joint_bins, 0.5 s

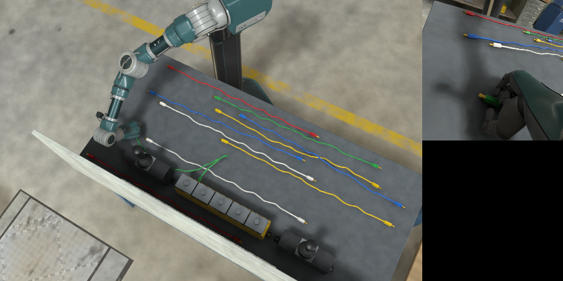R joints -32 58 25 47 88 -102 -140, 73 -605 -4, -26 0 -97, 3 100 -1, 13, tips 18 27 106, 18 67 108, 6 43 74, -10 40 66, -21 39 59. Torso joints 781. Base. Camera 1012 -542 1760, -37 12 -92, 49 87 -9

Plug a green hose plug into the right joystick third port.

127 128 128 129 128 128 130 15 128 132 127 129 124 128 128 128 128 128 128 128 128 128 128 128 128 128 128
